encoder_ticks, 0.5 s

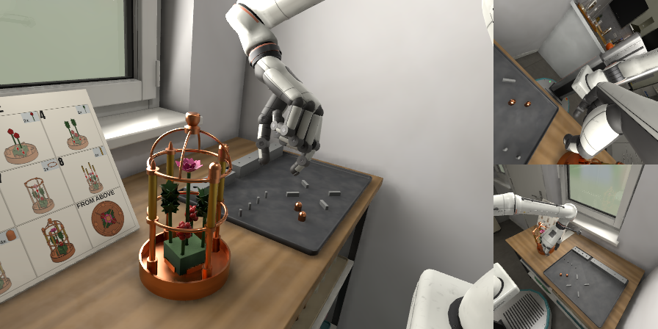R joints 18 24 89 -47 133 107, 479 -124 175, 2 28 -96, -100 0 -2, 27, tips 22 33 176, 22 101 178, 9 62 105, -14 57 94, -30 56 84. Torso joints 466. Base. Camera 228 486 412, 44 -82 -36, -86 -50 11
2249,2325,3062,1509,3565,3270,27,22,33,176,22,101,178,9,62,105,-14,57,94,-30,56,84,466,0,0,2048

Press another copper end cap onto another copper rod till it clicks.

2311,2389,3108,1484,3373,3218,28,22,33,176,22,100,178,9,62,106,-14,57,94,-30,55,85,466,0,0,2048
